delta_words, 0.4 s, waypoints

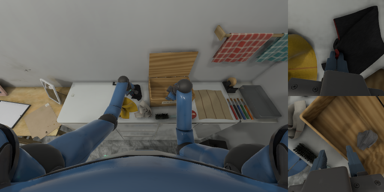R 177 643 410, -9 93 36, 52 -26 81, 47. L -109 811 529, 15 98 15, 70 -22 68, 5. Base. Head 0 58. Camera 832, 0 85 53, 100 0 0

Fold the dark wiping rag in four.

R away 1 L up 9 away 1 tipnear 1 open 1 B500500500
